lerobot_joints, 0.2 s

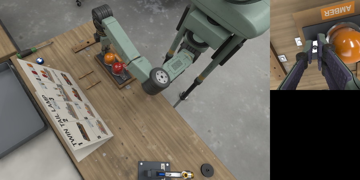R joints -10 104 74 103 72 101 101, 559 -329 931, 0 -1 -100, 32 95 -1, 8. Torso joints 576. Camera 918 151 1714, -37 -23 -90, -71 69 11
{"j1.pos": -9.5, "j2.pos": 104.2, "j3.pos": 73.9, "j4.pos": 103.3, "j5.pos": 71.9, "j6.pos": 101.5, "j7.pos": 100.8, "grip.pos": 6, "t1.pos": 576.1}

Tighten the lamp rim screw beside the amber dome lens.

{"j1.pos": -9.2, "j2.pos": 104.3, "j3.pos": 73.8, "j4.pos": 103.2, "j5.pos": 72.3, "j6.pos": 102.0, "j7.pos": 103.3, "grip.pos": 19, "t1.pos": 576.4}
